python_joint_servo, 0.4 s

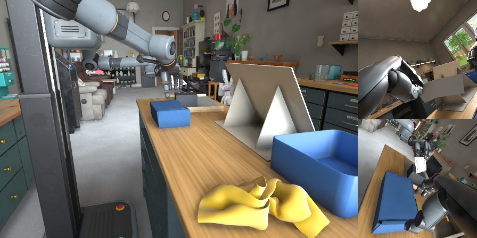R joints -1 80 -33 140 65 -29 -11, 394 -143 957, 10 19 -98, 45 87 21, 71, tips 17 5 124, 27 90 125, 6 95 125, -17 93 121. L joints -11 40 -4 111 136 -40 -84, 495 148 999, 43 -76 -49, -41 32 -86, 0, tips 17 -40 123, 24 -52 125, 6 -53 124, -14 -43 56. Torso joints 748. Base. Camera 194 -1040 1096, 25 93 -27, 97 -26 -1
right.servo_j([-0.015, 1.388, -0.580, 2.449, 1.140, -0.504, -0.198])
right.gripper.move(0.071)
right.move_thumb(0.017, 0.005, 0.124)
right.move_index(0.027, 0.090, 0.125)
right.move_middle(0.006, 0.095, 0.125)
right.move_ring(-0.017, 0.093, 0.121)
left.servo_j([-0.189, 0.700, -0.079, 1.932, 2.380, -0.705, -1.468])
left.gripper.move(0.000)
left.move_thumb(0.017, -0.040, 0.123)
left.move_index(0.024, -0.052, 0.125)
left.move_middle(0.006, -0.053, 0.124)
left.move_ring(-0.014, -0.043, 0.056)
torso.move(0.748)
base.move(0.000, 0.000, 0.000)

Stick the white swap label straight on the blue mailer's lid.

right.servo_j([-0.015, 1.389, -0.580, 2.449, 1.142, -0.504, -0.199])
right.gripper.move(0.059)
right.move_thumb(0.016, 0.011, 0.124)
right.move_index(0.027, 0.083, 0.125)
right.move_middle(0.006, 0.087, 0.125)
right.move_ring(-0.016, 0.085, 0.121)
left.servo_j([-0.046, 0.643, -0.191, 1.798, 2.391, -0.920, -1.429])
left.move_thumb(0.018, -0.048, 0.120)
left.move_index(0.023, -0.047, 0.123)
left.move_middle(0.006, -0.050, 0.123)
left.move_ring(-0.013, -0.043, 0.056)
